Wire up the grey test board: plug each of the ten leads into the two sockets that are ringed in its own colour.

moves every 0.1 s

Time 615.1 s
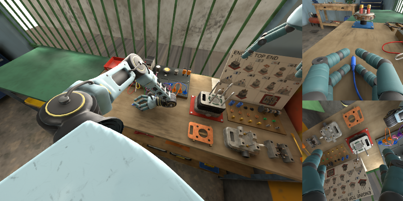C554 R585542318500600500426500567112t519434631i519566631m481566631r481434631e567513248 L473638345404526508508500600008t519512631i519488631m481488631r481512631e476565338 E543554

Lt500496500i500505500m500504500r500496500
Lt500496500i500505500m500504500r500495500
Lt500496500i500505500m500499500r500501500
Lt500496501i500505500m500499500r500501500
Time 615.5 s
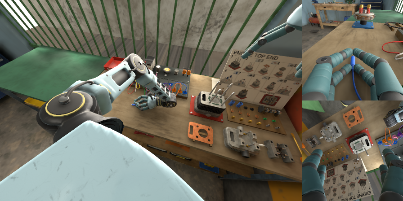C554 R585542318500600500426500567112t519434631i519566631m481566631r481434631e567513248 L473638345404526508508500600000t519507631i519493632m481490631r481510632e476565338 E543554

L500500499t500495500i500506499
L500502499t500494500i500507499
L500503498t500495498i500507497m500505498r500494498
Lt500492496i500513494m500511496r500489496
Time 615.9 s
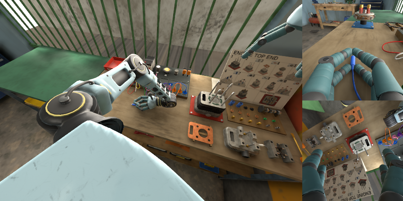C554 R585542318500600500426500567112t519434631i519566631m481566631r481434631e567513248 L473638346404526508508500600000t519505633i519493633m481489631r481511631e477565338 E543554

Lt500490494i500518491m500515494r500484494
Lr500484493
Lt500490495
Li500517491
Lm500511495r500485493
L500501499t500491496i500515493m500509496r500486495
L500500499t500492496i500514493r500487495
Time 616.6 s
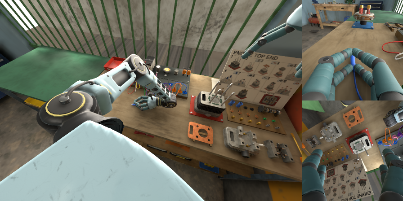C554 R585542318500600500426500567112t519434631i519566631m481566631r481434631e567514248 L473638346404525508508500600000t519505632i519494633m481493630r481510632e477565338 E543554

L500498499i500513493m500508496r500488495
L499495499t500492497i500513494m500508497r500489495
L500490500500500498500i500512495m500507497
L500484501500500497500t500493497r500490496
